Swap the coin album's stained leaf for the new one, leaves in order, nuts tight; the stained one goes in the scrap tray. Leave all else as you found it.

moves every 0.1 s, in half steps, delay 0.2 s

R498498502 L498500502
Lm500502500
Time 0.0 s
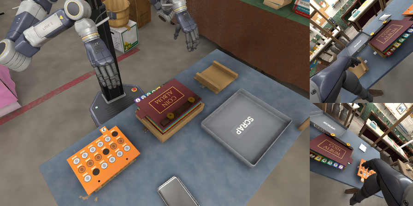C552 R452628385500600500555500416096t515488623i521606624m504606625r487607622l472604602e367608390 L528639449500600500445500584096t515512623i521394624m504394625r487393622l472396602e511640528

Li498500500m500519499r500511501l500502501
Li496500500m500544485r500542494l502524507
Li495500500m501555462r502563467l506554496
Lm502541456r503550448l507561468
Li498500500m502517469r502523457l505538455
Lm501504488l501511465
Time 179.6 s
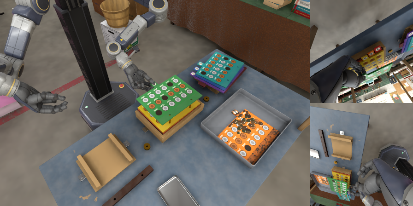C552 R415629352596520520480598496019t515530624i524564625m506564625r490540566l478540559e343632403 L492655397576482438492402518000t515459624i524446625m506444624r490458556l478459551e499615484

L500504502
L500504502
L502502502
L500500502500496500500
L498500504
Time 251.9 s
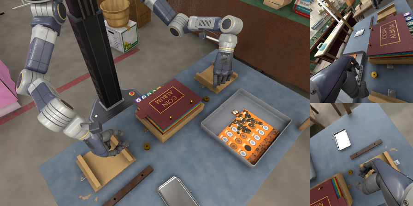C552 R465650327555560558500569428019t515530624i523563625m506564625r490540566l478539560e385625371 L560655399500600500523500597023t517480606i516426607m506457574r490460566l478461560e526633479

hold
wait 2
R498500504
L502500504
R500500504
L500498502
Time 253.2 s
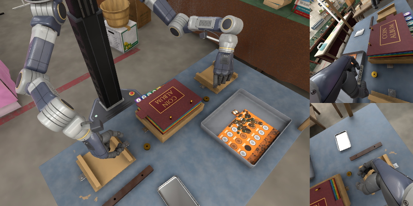C552 R465650325552563557502566425022t515528624i524565625m506566625r490540566l478539560e385624370 L560655399500600500523500597023t517480606i516426607m506457574r490460566l478461560e526633479

R509512474472476507500e517478487
R509510474472474507500
R509510474472474507500
R509512476472476507500
R509512476474476507500
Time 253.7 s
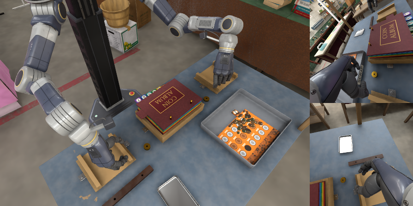C552 R467653318536578552515550414039t515520624i524574625m506574625r490540566l478539560e389619368 L560655399500600500523500597023t517480606i516426607m506457574r490460566l478461560e526633479

R507512474474476507500
R507512476472476507500
R509512476472474507500
R509512476474474507500
R507514476474476507500
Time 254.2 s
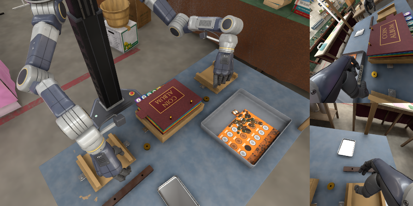C552 R469658310519591537534529410039t515520624i524574625m506574625r490540566l478539560e392618367 L560655399500600500523500597023t517480606i516426607m506457574r490460566l478461560e526633479

R507514478472476507500
R507514478472476507500
R507514476472474507500
R507514478474476505500
R505510484480482505500
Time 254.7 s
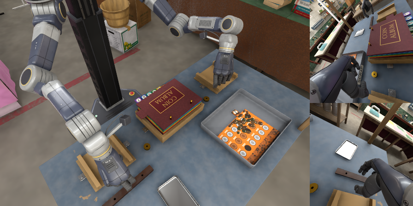C552 R471662301506599516554510416039t515520624i524574625m506574625r490540566l478539560e395618367 L560655399500600500523500597023t517480606i516426607m506457574r490460566l478461560e526633479

R504506490486488505500
R502502496492492502500
hold
hold
R496510502e504500500
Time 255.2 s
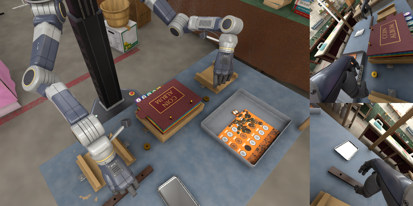C552 R472665296500600500566500425039t515520624i524574625m506574625r490540566l478539560e396619368 L560655399500600500523500597023t517480606i516426607m506457574r490460566l478461560e526633479

R496526500500498500500e506502502
R498538496500496500500
R500544498500496498500
R498538500
R498528502500498500500
